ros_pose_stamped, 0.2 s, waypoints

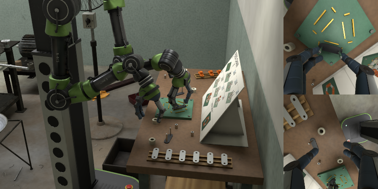R 400 -166 97, 0 0 -100, -98 18 0, 64, tips 0 -41 145, 12 40 146, -12 40 146. L 471 62 64, 0 0 -100, 64 77 0, 46, tips 0 32 145, 12 -35 147, -12 -27 146. Base. Camera 825 -1350 820, -32 84 -44, 94 35 -3
right_pose: {position: {x: 0.4001, y: -0.1663, z: 0.0975}, orientation: {x: 0.641, y: -0.768, z: -0.002, w: 0.001}}
right_gripper: {position: 0.0642}
right_thumb: {thumb_x: 0.0000, thumb_y: -0.0410, thumb_z: 0.1451}
right_index: {index_x: 0.0115, index_y: 0.0403, index_z: 0.1465}
right_middle: {middle_x: -0.0115, middle_y: 0.0403, middle_z: 0.1465}
left_pose: {position: {x: 0.4710, y: 0.0624, z: 0.0635}, orientation: {x: -0.342, y: -0.940, z: 0.001, w: 0.002}}
left_gripper: {position: 0.0457}
left_thumb: {thumb_x: 0.0000, thumb_y: 0.0321, thumb_z: 0.1452}
left_index: {index_x: 0.0115, index_y: -0.0345, index_z: 0.1468}
left_middle: {middle_x: -0.0115, middle_y: -0.0268, middle_z: 0.1455}
base: {forward: 0.0000, left: 0.0000, turn_left: 0.000}

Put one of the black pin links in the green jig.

right_pose: {position: {x: 0.4001, y: -0.1660, z: 0.0977}, orientation: {x: 0.641, y: -0.768, z: -0.001, w: 0.001}}
right_gripper: {position: 0.0643}
right_thumb: {thumb_x: 0.0000, thumb_y: -0.0413, thumb_z: 0.1451}
right_index: {index_x: 0.0115, index_y: 0.0406, index_z: 0.1465}
right_middle: {middle_x: -0.0115, middle_y: 0.0406, middle_z: 0.1465}
left_pose: {position: {x: 0.4706, y: 0.0619, z: 0.0539}, orientation: {x: -0.345, y: -0.938, z: 0.003, w: -0.001}}
left_gripper: {position: 0.0312}
left_thumb: {thumb_x: 0.0000, thumb_y: 0.0265, thumb_z: 0.1442}
left_index: {index_x: 0.0115, index_y: -0.0265, index_z: 0.1457}
left_middle: {middle_x: -0.0115, middle_y: -0.0264, middle_z: 0.1454}
